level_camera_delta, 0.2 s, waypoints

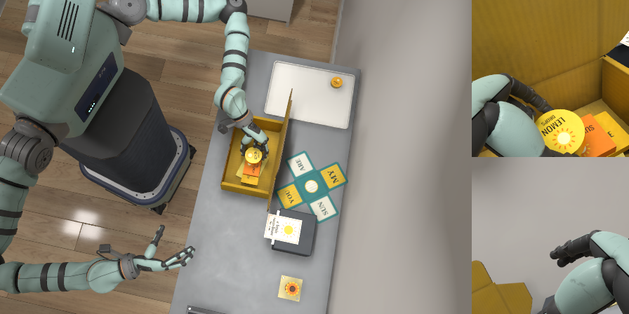R -153 1044 81, 61 13 78, 78 -27 -57, 81, tips 13 -10 103, 18 89 104, 3 90 105. L 52 1206 346, -12 84 -53, -98 0 22, 32, tips 13 -8 104, 13 -68 105, 5 -38 52. Base. Camera 1280, 0 96 27, 100 0 0

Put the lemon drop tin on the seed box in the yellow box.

R500500500t500500500 L499515486500500500485t500492499i501508499m500500501 B500500500
